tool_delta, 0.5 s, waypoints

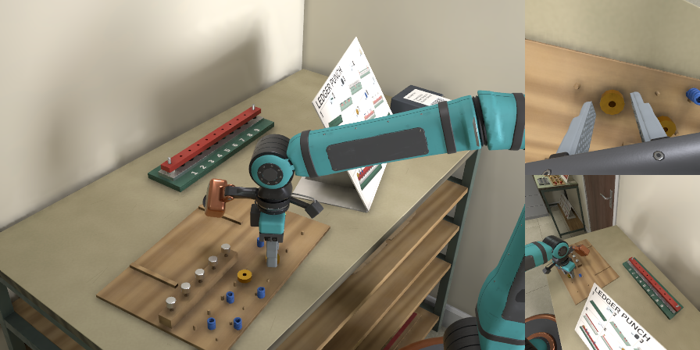R 22 843 981, 0 100 0, -9 0 -100, 44. Base. Camera 878, 0 55 83, 100 0 0

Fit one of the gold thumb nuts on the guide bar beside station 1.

R500500512500500500460 B500500500
